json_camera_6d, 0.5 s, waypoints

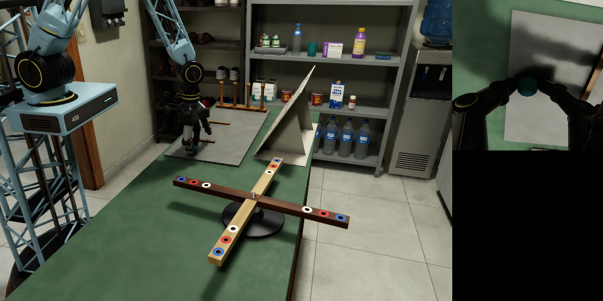R -122 -16 1225, -1 89 45, 21 -44 87, 32, tips 0 -29 176, 30 125 156, 0 26 178, -30 121 160. Base. Camera 574, 0 -89 -45
{"arm": {"position": [-0.122, -0.016, 1.225], "rotation": [-0.977, -0.101, 0.189, 0.214, -0.436, 0.874], "gripper": 0.032, "thumb": [0.000, -0.029, 0.176], "index": [0.030, 0.125, 0.156], "middle": [0.000, 0.026, 0.178], "ring": [-0.030, 0.121, 0.160]}, "base": [0.000, 0.000, 0.000]}

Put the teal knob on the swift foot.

{"arm": {"position": [-0.122, -0.021, 1.222], "rotation": [-0.977, -0.100, 0.189, 0.214, -0.436, 0.874], "gripper": 0.013, "thumb": [0.000, -0.017, 0.172], "index": [0.030, 0.113, 0.166], "middle": [0.000, 0.009, 0.172], "ring": [-0.030, 0.111, 0.168]}, "base": [0.000, 0.000, 0.000]}
